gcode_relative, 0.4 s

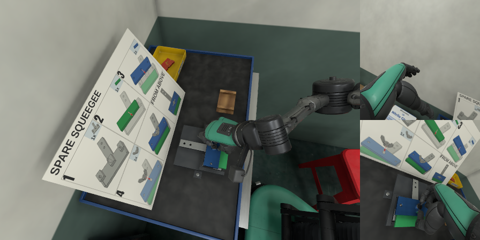R 505 -150 45, 0 0 -100, 92 -38 0, 10, tips 12 29 106, 19 64 107, 6 43 74, -10 40 66, -22 39 60. L 509 273 338, 77 -52 -36, -63 -65 -42, 96, tips 15 12 123, 21 -106 124, 4 -106 125, -13 -107 122, -28 -104 102. Camera 516 60 591, 18 -45 -88, -97 -24 -8

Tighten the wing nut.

T1 G91 G1 X1.0 Y-0.3 Z18.8 A-0.1 B-0.1 C18.6 S57.3
T1 M100 (thumb) -1.7 -25.4 16.1
T1 M100 (index) -1.9 24.0 15.6
T2 G91 G1 X0.3 Y-0.6 Z0.0
